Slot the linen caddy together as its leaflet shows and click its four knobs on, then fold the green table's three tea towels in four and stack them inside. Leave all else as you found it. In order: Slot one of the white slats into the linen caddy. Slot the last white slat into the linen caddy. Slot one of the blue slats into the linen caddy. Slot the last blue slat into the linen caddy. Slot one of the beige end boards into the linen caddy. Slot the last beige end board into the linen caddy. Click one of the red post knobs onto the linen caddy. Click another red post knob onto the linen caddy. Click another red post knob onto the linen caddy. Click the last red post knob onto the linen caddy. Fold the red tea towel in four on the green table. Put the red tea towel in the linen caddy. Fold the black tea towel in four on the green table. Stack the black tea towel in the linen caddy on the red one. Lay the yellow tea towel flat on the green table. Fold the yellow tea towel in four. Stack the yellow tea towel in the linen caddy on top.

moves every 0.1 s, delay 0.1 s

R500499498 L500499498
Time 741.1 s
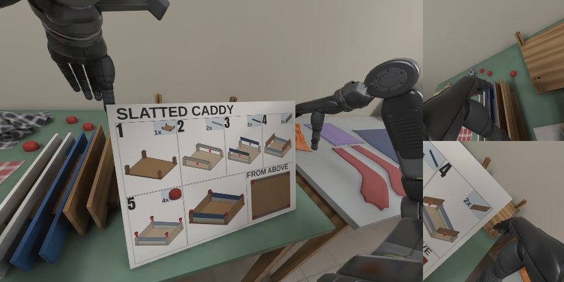C535 R570558346500600500444500583096t515488623i521606624m504606625r487607622l472604602e620563285 L449539324500600500557500417096t515512623i521394624m504394625r487393622l472396602e416517244 E464524

E509502
E533507
R499498499 E567514
E600521
E622525
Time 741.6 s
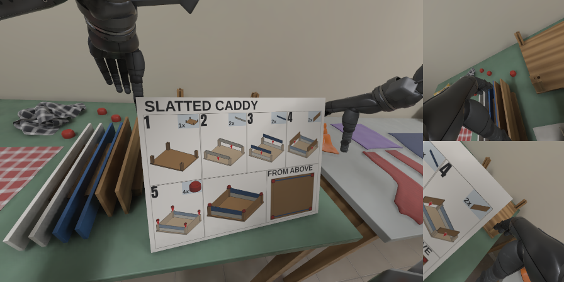C539 R589557332500600500458500591096t515488623i521606624m504606625r487607622l472604602e628562264 L466537331500600500542500409096t515512623i521394624m504394625r487393622l472396602e420515258 E474527

E631527
E624525
E602521
E567514
hold
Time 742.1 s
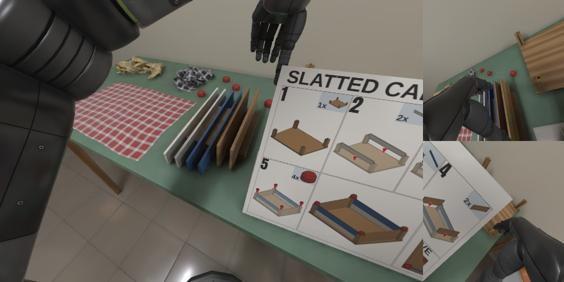C547 R635553259500600500519500598096t515488623i521606624m504606625r487607622l472604602e627558181 L533533330500600500481500402096t515512623i521394624m504394625r487393622l472396602e454511297 E510534

hold
hold
hold
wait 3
R499496499 L498496499
R499492498e501498501 L498491498e504500500
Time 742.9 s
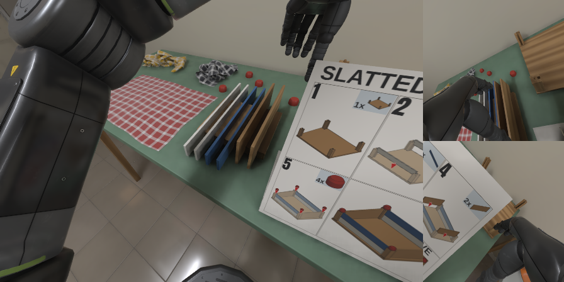C548 R637552249500600500526500596096t515488623i521606624m504606625r487607622l472604602e623558171 L542533327500600500474500404096t515512623i521394624m504394625r487393622l472396602e460511300 E515535

R498487498e501493501 L498486498e505498500
R498482498501500499500e500487500 L499482497501500499500e505493498
R498478498e500481498 L499479497e505488495
R499474498e501479501 L498475498e508486494
R499473499e501477502 L498472499e508485493
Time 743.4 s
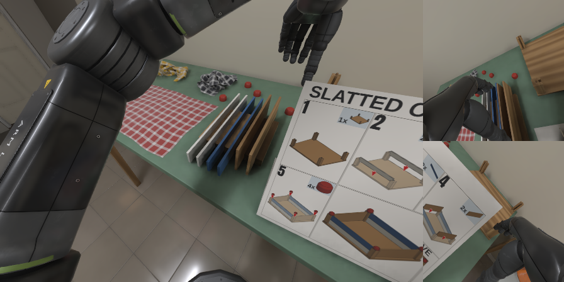C546 R638553252501600501526499596096t515488623i521606624m504606625r487607622l472604602e624561176 L543534331501600501474501404096t515512623i521394624m504394625r487393622l472396602e462516304 E515535

R498473500e500475499 L499474500e507483492
R498478500500500500500e500478497 L499479500e505484493
R499483499e499483497 L498484499e504486495
R499481500e499482497 L498482500e503486495
R499478500e499479497 L499478500e504483493
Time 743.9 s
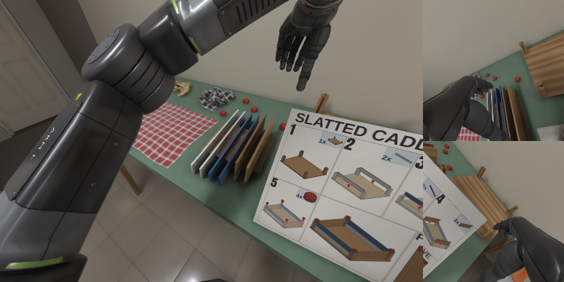C542 R640554259500600501527499596096t515488623i521606624m504606625r487607622l472604602e627562183 L545534337500600500473500404096t515512623i521394624m504394625r487393622l472396602e467521308 E515535

R498480500e499479497 L499480499e504483494
R498480499e499479496 L498481499e503484495
R499477500e499477497 L499478500e505482494
R499477500e499476497 L499477500e505481493
R499480500e499479497 L499480500e504482494
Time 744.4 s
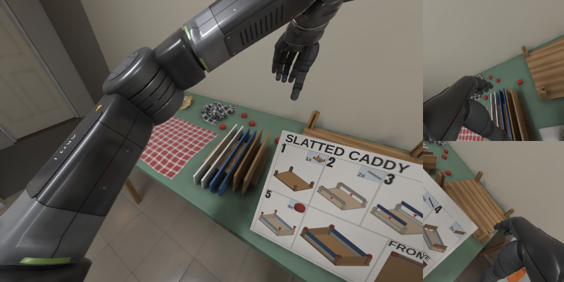C540 R642557265500600501527499596096t515488623i521606624m504606625r487607622l472604602e628563188 L547537344500600501473501404096t515512623i521394624m504394625r487393622l472396602e470526312 E515535

R499481500e499481498 L498482500e504485496
R499479500e500479498 L498480501e505483496
R499477500500500500500e500477498 L499478501500500500500e505481495
R498478500e500477498 L499479500e505481495
R498479500e500479499 L499481499e505483496
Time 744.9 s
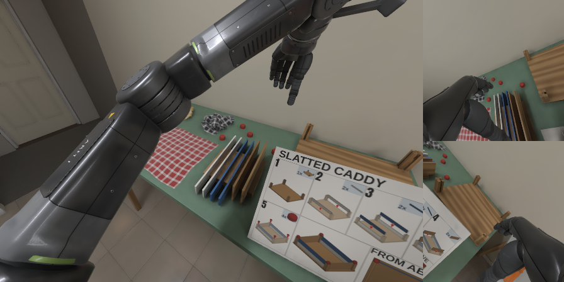C538 R643558269500600501527499596096t515488623i521606624m504606625r487607622l472604602e629562191 L548538348500600501473501404096t515512623i521394624m504394625r487393622l472396602e472527313 E515535

R498482500e500482499 L499482500e504485497
R499480500e500481499 L499481501e505484497
R499478501500500500500e500479500 L498479501e505483497
R499479501e500479500 L498480500e505484497
R499481500e500483500 L498482500e505486498
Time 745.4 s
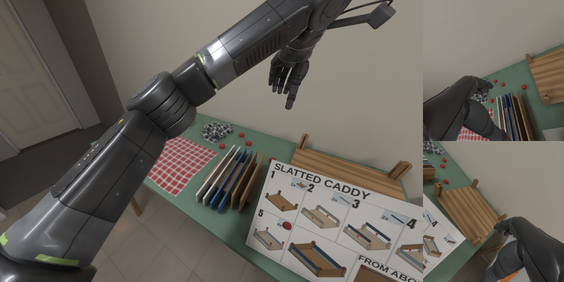C536 R644559273500600500527500596096t515488623i521606624m504606625r487607622l472604602e629563193 L549540352500600500473501404096t515512623i521394624m504394625r487393622l472396602e474531315 E515535

R499482499e500484500 L499483500499500500500e506486498
R498481500e500484500 L499482499e506486499
R498484500e500485500 L499484499e505488500
R499488500e500491501 L498489500e505494500
R499493500e501497502 L498494500e506499500
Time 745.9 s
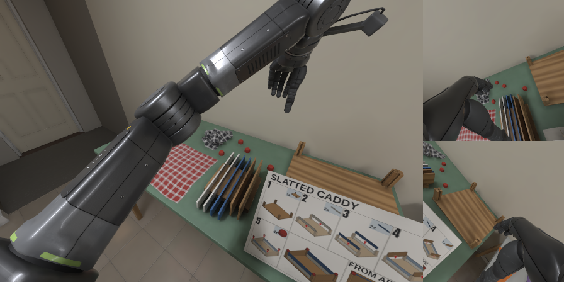C536 R644561274500600500527500596096t515488623i521606624m504606625r487607622l472604602e630565195 L550542353500600500473500404096t515512623i521394624m504394625r487393622l472396602e476535316 E515535

Re500500502 Le505502499
R498498499
hold
hold
hold
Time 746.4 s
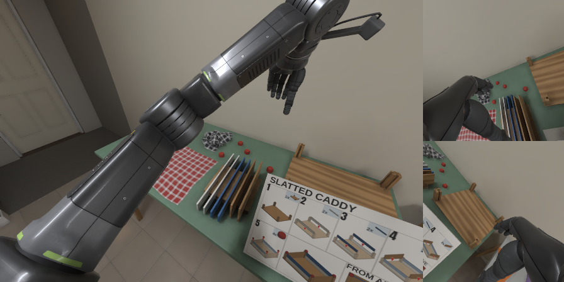C536 R644562274500600500527500596096t515488623i521606624m504606625r487607622l472604602e630566195 L550543353500600500473500404096t515512623i521394624m504394625r487393622l472396602e477538316 E515535

E492506
E468522
E435544
E403567
E381582
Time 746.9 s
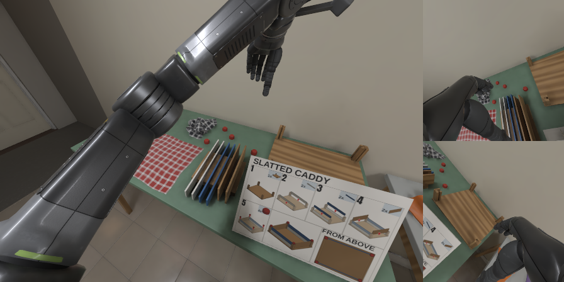C540 R638560291500600500516500599096t515488623i521606624m504606625r487607622l472604602e632564211 L535541359500600500484500401096t515512623i521394624m504394625r487393622l472396602e467536314 E509539

E375586
E388577
E416558
hold
hold
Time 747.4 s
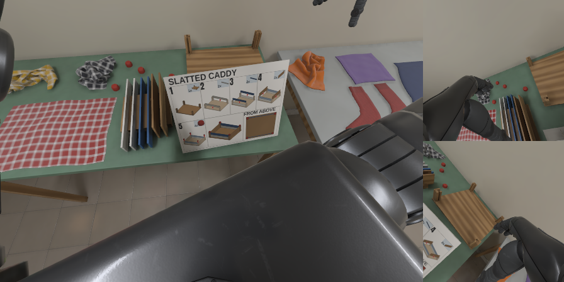C564 R576551365500600500457500590096t515488623i521606624m504606625r487607622l472604602e617555296 L453532362500600500543500410096t515512623i521394624m504394625r487393622l472396602e422526287 E474563

hold
hold
hold
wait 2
Rt500504501i500496501m500496500r500496500l500497502 L495501493e493500497
Rt500510501i500490501m500490500r500490500l500493504 L490504487e482500493
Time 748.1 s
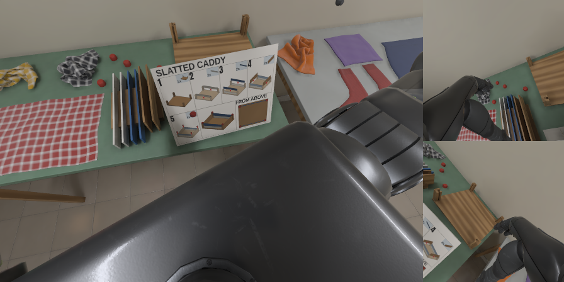C567 R566550372500600500450500587096t515488623i521606624m504606625r487607622l472604602e612554306 L443531360500600500550500413096t515512623i521394624m504394625r487393622l472396602e418525282 E470566

Rt500511501i500488501m500488500r500488500l500491504 L483507481500501500500e471500487
Rt500513500i500488500m500488500r500488500l501491504 L479510475500502500500e464500482
Rt500512500i500489500m500488500r500488500l501492503 L475513471500502500500e460499476
Rt500512500i500489500m500488500r500488500l500491502 L473514468500502500500e460500473
Rt500513500i500489500m500488500r500488500l500488501 L473515467e463507474
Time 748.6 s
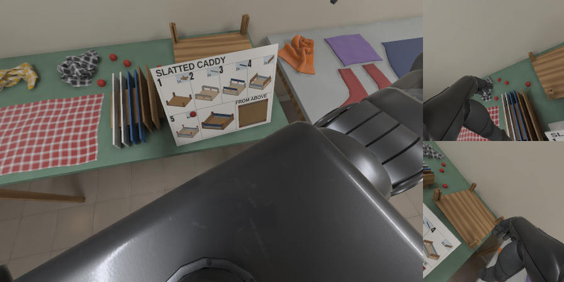C567 R565550372500600500450500587074t515502624i521591626m504592625r488592622l472594607e612554306 L436535351500600500548500412096t515512623i521394624m504394625r487393622l472396602e402526274 E470566

Rt500512500i500489500m500488500r500488500l500486501 L473515467499502500500e465508472
Rt500510500i500488500m500488500r500488500l500487500 L474515469e468504469
Rt500509500i500488500m500488500r500488500l500488500 L473514468500502499500e470506468
Rt500509500i500492500m500489500r500493500l500490500 L472514467500502499500e471512467
Rt500509500i500494500m500495500r500495500l500495500 L472514467500502500500
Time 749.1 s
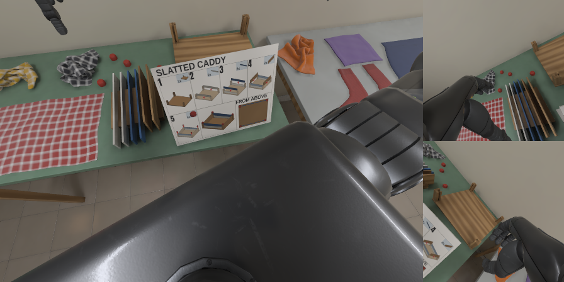C567 R566550372500600500450500587038t515520624i521573626m504573625r488573622l472574609e612554306 L422543335499600500545500411096t515512623i521394624m504394625r487393622l472396602e383529258 E470566

Rt500503500i500496500m500497500r500496500l500497500 L473515468499502500500
Ri500498500r500497500 L473515468499502500500
Rt500505499i500496499m500497499 L473515468499502500500
Rt500502500i500499500m500499500 L472515468500502500500
L472515467500502500500
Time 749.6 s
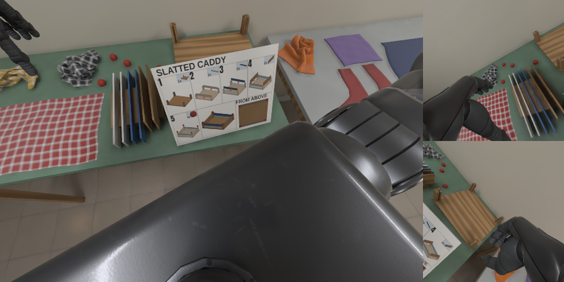C567 R566550372500600500450500587023t515527624i521565626m504565625r488565622l472567609e612554306 L408551319500600500542500409096t515512623i521394624m504394625r487393622l472396602e370538240 E470566

Ri500501500 L472515468500502500500
Ri500501500 L473515468499502500500
L473515468500502500500
L473515469500502500500
L472516468
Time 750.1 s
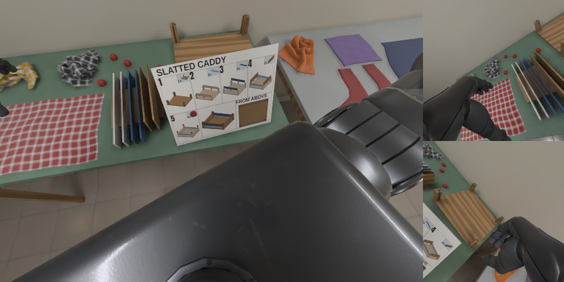C567 R566550372500600500450500587020t515529624i521564625m504564625r488565622l472567609e612554306 L392561301499600500538501408096t515512623i521394624m504394625r487393622l472396602e364545217 E470566

L472515468500502499500
L473515469500502500500
L474514471500502500500
L478513475
L482510480
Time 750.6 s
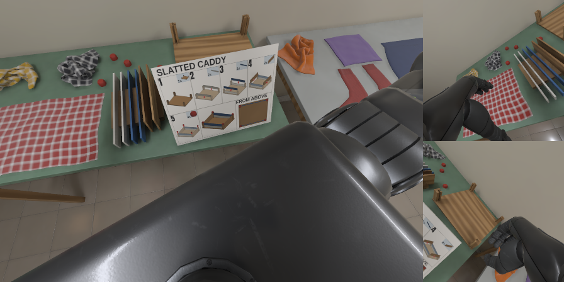C567 R566550372500600500450500587020t515529624i521564625m504564625r488565622l472567609e612554307 L378569285499600501535501406096t515512623i521394624m504394625r487393622l472396602e365548191 E470566

L487507486500501500500
L493503493
L497501498
hold
hold
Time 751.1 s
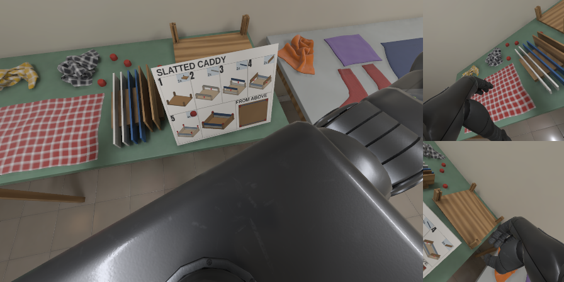C567 R566550372500600500451500587020t515529624i521564625m504564625r488565622l472567609e612554307 L373572279500600501534501406096t515512623i521394624m504394625r487393622l472396602e368548182 E470566

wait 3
R499498500
hold
R499499500
hold
B501500500
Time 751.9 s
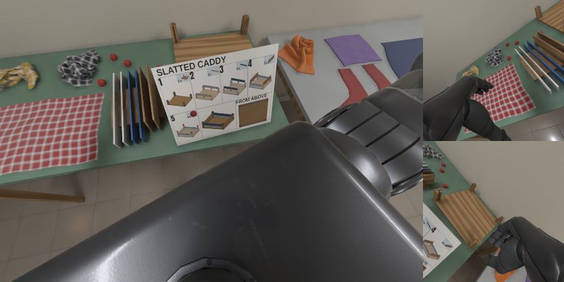C567 R566549372500600500451500587020t515529624i521564625m504564625r488565622l472567609e612554307 L373572279500600501534501406096t515512623i521394624m504394625r487393622l472396602e368548182 E470566

B507497504
B517491512
B530484520
B541479526
B550476531
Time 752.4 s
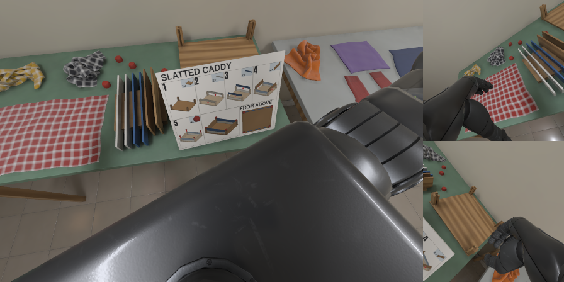C566 R566548373500600501451499587020t515529624i521564625m504564625r488565622l472567609e612554310 L372572280500600501534501406096t515512623i521394624m504394625r487393622l472396602e368548185 E470566

L500500506499500500500 B553474534
B555473536
L499499496 B553475534
B548477531
B539481525
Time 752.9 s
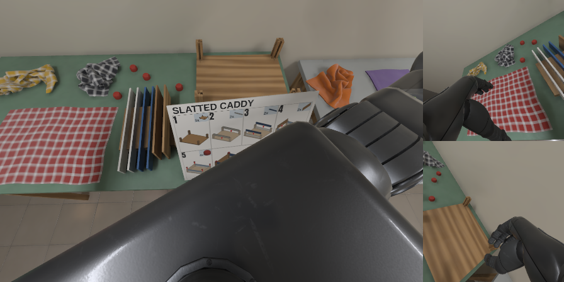C567 R566550372499600500451500587020t515529624i521564625m504564625r488565622l472567609e613554301 L372572279499600500534500406096t515512623i521394624m504394625r487393622l472396602e367548179 E470566

B528486519
B516492510
hold
hold
hold
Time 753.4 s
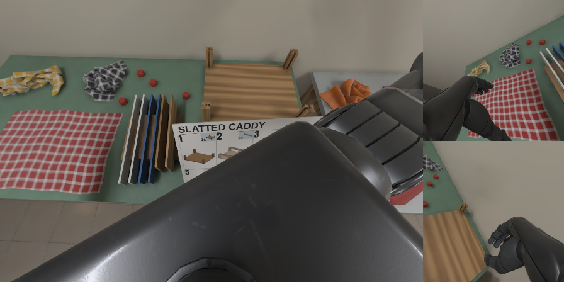C567 R566549371500600500451500587020t515529624i521564625m504564625r488565622l472567609e612554305 L373572278500600500534500406096t515512623i521394624m504394625r487393622l472396602e368547179 E470566

hold
hold
hold
hold
hold
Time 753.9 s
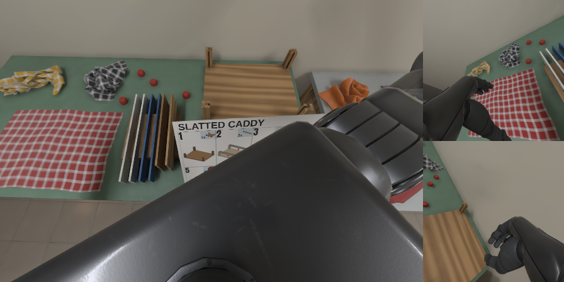C567 R566549372500600500450500587020t515529624i521564625m504564625r488565622l472567609e612554306 L373572279500600500534500406096t515512623i521394624m504394625r487393622l472396602e368548182 E470566

hold
E500498
E504483
E510457
E516431
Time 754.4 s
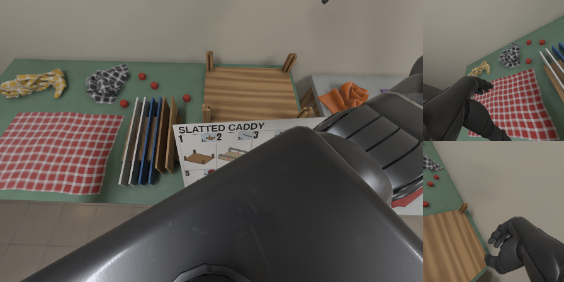C566 R566550372500600500451500587020t515529624i521564625m504564625r488565622l472567609e612554306 L373572279500600500533501406096t515512623i521394624m504394625r487393622l472396602e368548182 E470565

E519422
E515436
hold
hold
hold
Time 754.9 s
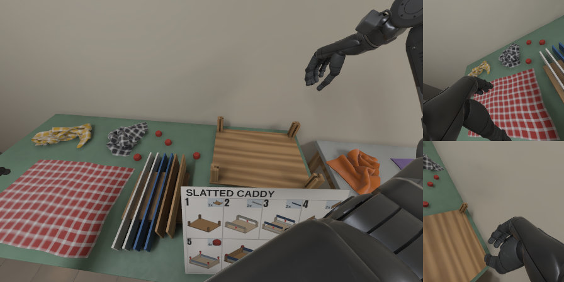C546 R578557360500600500458500591020t515529624i521564625m504564625r488565622l472567609e618562291 L377580285500600500525500403096t515512623i521394624m504394625r487393622l472396602e364555188 E475546

hold
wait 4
R499500501
R498502501
R496504502499500501500
R495505503e498504503
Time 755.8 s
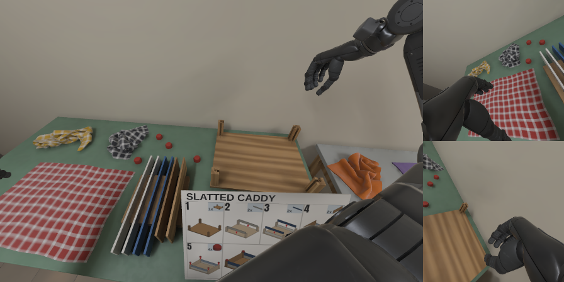C546 R578558360500600500459500591020t515529624i521564625m504564625r488565622l472567609e618562291 L377580285500600500525500403096t515512623i521394624m504394625r487393622l472396602e364555188 E475545

R494506505499499502500e498505503
R492507506e498506503
R490509506499499502500e497507504
R487510506499498503500e497507504
R485511507499498503500e495507507
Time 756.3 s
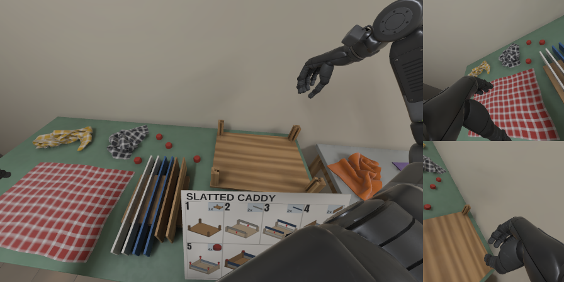C546 R574562363496600498457500590020t515529624i521564625m504564625r488565622l472567609e617564292 L377580285500600500525501403096t515512623i521394624m504394625r487393622l472396602e364555188 E475545

R483513508498498503500e495507507
R481512509499497503500e494507508
R478513509499497503500e494507508
R476513508499496503500e492507511
R473512508499496502500e492506511
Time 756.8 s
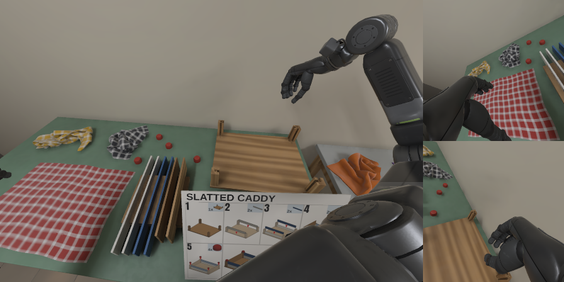C546 R565569367491600496453500588020t515529624i521564625m504564625r488565622l472567609e614567296 L377580285500600500525500403096t515512623i521394624m504394625r487393622l472396602e364555188 E475545

R471511508499496502500e490503514
R469510508499495502500e489502515
R468509507500495502500e489502514
R468507506500495501500e489499514
R467507505500494500500e489497514
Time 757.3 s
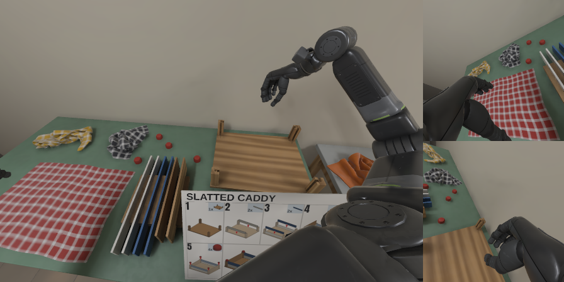C546 R548575371489599493445500584020t515529624i521564625m504564625r488565622l472567609e609569303 L377580285500600500525500403096t515512623i521394624m504394625r487393622l472396602e364555188 E475545

R468506504501494500500e489495514
R468505503501495500500e490492513
R470504502501495499500e489492513
R472503501502495498500e490491512
R474502501502495498500e492489510
